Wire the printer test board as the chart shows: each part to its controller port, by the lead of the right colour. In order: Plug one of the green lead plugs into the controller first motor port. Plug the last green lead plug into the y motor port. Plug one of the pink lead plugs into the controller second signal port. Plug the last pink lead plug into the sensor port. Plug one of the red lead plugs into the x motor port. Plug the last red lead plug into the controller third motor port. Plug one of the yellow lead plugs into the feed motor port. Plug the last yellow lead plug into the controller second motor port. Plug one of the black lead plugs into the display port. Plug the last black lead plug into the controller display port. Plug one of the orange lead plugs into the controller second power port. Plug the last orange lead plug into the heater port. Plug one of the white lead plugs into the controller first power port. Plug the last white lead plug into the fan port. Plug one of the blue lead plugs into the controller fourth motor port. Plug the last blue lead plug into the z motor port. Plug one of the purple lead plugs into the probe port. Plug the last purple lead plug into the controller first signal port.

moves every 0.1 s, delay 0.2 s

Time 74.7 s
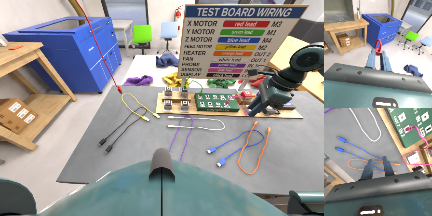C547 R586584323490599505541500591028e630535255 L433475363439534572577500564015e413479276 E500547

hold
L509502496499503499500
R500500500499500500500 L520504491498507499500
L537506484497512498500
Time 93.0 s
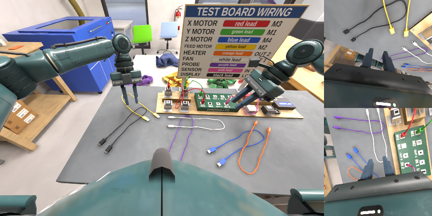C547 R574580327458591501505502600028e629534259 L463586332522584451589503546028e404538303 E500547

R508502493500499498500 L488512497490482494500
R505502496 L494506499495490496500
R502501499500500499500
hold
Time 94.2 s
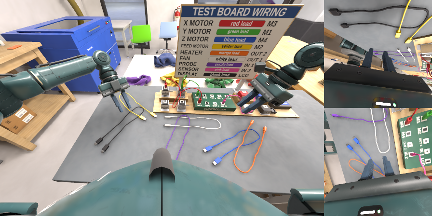C547 R577581324461592500505502600028e630535256 L458590331540575448577503564028e396545297 E500547

B491468499
B492468498
B492471498
B493476499
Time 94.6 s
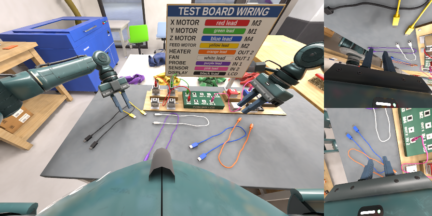C547 R577581325461592500505502600028e630535256 L458590331540575448577503564028e396545297 E500547

B495482500
B497489500
hold
hold
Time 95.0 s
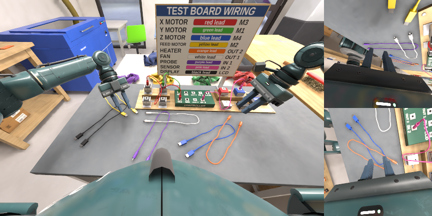C547 R577581325460592500504502600028e629535256 L458590331540576448577504564028e395545297 E500547

L498501501500500499528 B500500500
R502501500501500499500 L496502504499498498500
R506502499501500497500 L492504509498495495500
R510502498501500494500 L483509517495490492500
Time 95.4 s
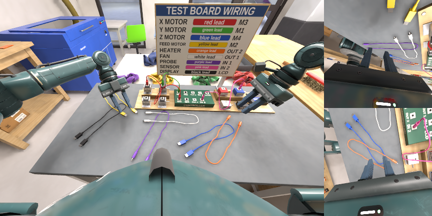C547 R577581324462592501505501600028e630535255 L457590332543574448575502566047e395545297 E500547

R513502498500500492500 L475514523493487490500
R516503497500500491500 L473516525491486490500
R517504497500500491500 L476517524491486490500
R514503498500500492500 L484517517494489492500
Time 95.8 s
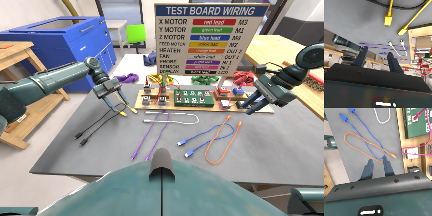C547 R583582323471596501505500600028e630535254 L448595341561562451563500577056e396551296 E500547

R510502498500500494500 L491515509496492495500
L497508504498496497500
hold
hold
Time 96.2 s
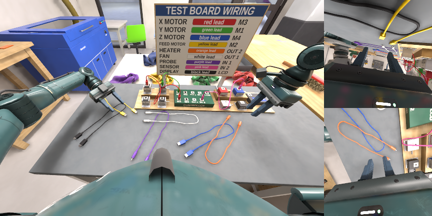C547 R587583323480598502505499600028e630535254 L443601346572553455553500585056e400557298 E500547

R500500500
hold
hold
L499500500
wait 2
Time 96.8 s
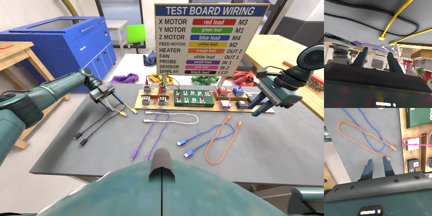C547 R587583323480598501505499600028e630535254 L443601346572553455553500585056e400557298 E500547

hold
L502506499500500500472
L504513499
L506521498
L507526498
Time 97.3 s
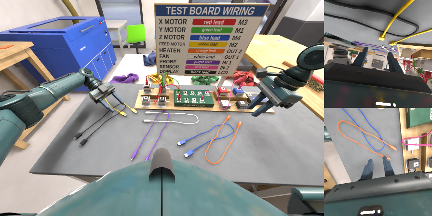C547 R587583323480598501505499600028e630535254 L444604346572553455553500585045e401558298 E500547

L505522498
L502514499501499500472
L500507500
L500503500
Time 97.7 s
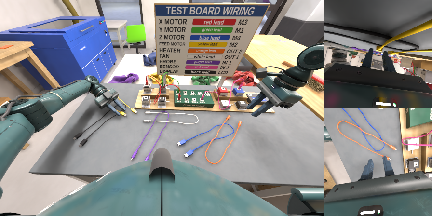C547 R587583323480598501505500600028e630535253 L446612345572553455553500585024e403562298 E500547

hold
hold
hold
R500500501499500499500 L500494500500501502500
L498484500501502503500e492486500
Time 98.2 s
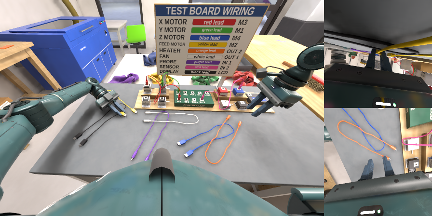C547 R587583323480598502505499600028e630535254 L446613345573553456552499585015e404563298 E500547

R500500500 L493470502504507507500
L487459505508512512500
R501501500500500499500 L481454509514517517500
L475454512517521519500
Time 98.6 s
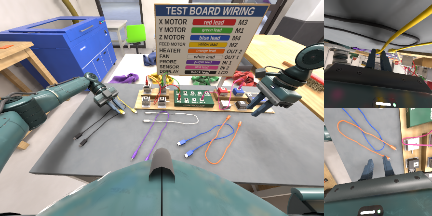C547 R587583323480598501505500600028e630535254 L444604346564560453559500581015e401553299 E500547

R500500500500500499500 L473453515520523518500
R500500499500500499500 L475453516521523517500e500458501
R500500500500500499500 L475452516523522515500
R500500500500500499500 L475451517524522513500
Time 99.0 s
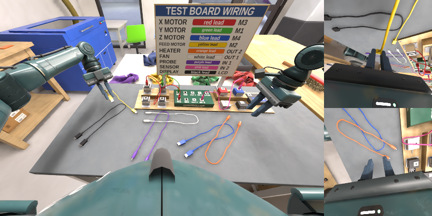C547 R587584323482598501505500600028e630535254 L433584351530586459581500559015e400535300 E500547

R500500500500500499500 L476451518525523511500
R500500500500500499500 L478450519526523509500
R500500500500500499500 L481449519526522506500
R500500500500500499500 L484448517526522504500e482481479
